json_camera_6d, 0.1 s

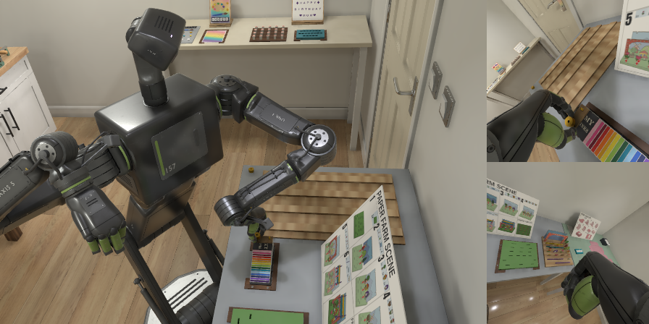R -246 166 859, 7 78 63, 69 41 -59, 0, tips 21 44 80, 18 46 124, 6 44 74, -10 40 66, -22 38 60. L 41 222 1315, 8 78 62, -46 58 -67, 21, tips 14 -30 124, 24 -63 125, 6 -68 126, -10 -43 56, -22 -42 50. Base. Camera 1069, -7 -78 -63
{"right": {"position": [-0.246, 0.166, 0.859], "rotation": [0.718, -0.477, 0.507, 0.692, 0.414, -0.591], "gripper": 0.000, "thumb": [0.021, 0.044, 0.080], "index": [0.018, 0.046, 0.124], "middle": [0.006, 0.044, 0.074], "ring": [-0.010, 0.040, 0.066], "little": [-0.022, 0.038, 0.060]}, "left": {"position": [0.041, 0.222, 1.315], "rotation": [0.883, 0.231, -0.408, -0.462, 0.580, -0.671], "gripper": 0.021, "thumb": [0.014, -0.030, 0.124], "index": [0.024, -0.063, 0.125], "middle": [0.006, -0.068, 0.126], "ring": [-0.010, -0.043, 0.056], "little": [-0.022, -0.042, 0.050]}, "base": [0.000, 0.000, 0.000]}

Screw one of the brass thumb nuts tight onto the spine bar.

{"right": {"position": [-0.247, 0.166, 0.860], "rotation": [0.718, -0.477, 0.507, 0.692, 0.413, -0.592], "gripper": 0.000, "thumb": [0.021, 0.044, 0.080], "index": [0.017, 0.048, 0.124], "middle": [0.006, 0.044, 0.074], "ring": [-0.010, 0.040, 0.067], "little": [-0.022, 0.038, 0.060]}, "left": {"position": [0.042, 0.221, 1.316], "rotation": [0.996, -0.043, -0.081, -0.036, 0.628, -0.777], "gripper": 0.020, "thumb": [0.014, -0.030, 0.124], "index": [0.023, -0.062, 0.125], "middle": [0.006, -0.066, 0.126], "ring": [-0.010, -0.042, 0.056], "little": [-0.022, -0.042, 0.050]}, "base": [0.000, 0.000, 0.000]}
